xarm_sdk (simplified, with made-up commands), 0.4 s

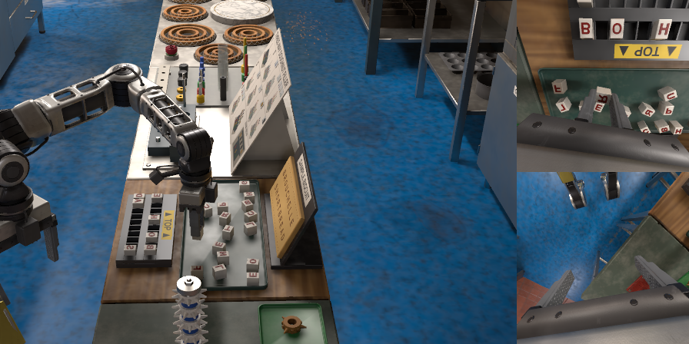R 404 -2 230, 0 0 -100, 0 100 0, 110. L 384 447 71, 0 1 -100, -48 88 0, 25. Base. Camera 1329 -547 1020, -53 68 -51, 78 62 2
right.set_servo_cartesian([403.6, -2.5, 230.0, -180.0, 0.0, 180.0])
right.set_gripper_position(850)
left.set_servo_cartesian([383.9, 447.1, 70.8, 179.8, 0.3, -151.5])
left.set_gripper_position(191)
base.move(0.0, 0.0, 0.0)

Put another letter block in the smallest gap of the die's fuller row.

left.set_servo_cartesian([349.0, 414.0, 74.7, 179.6, 0.1, -187.1])
left.set_gripper_position(0)
base.move(-0.3, 0.0, 0.0)
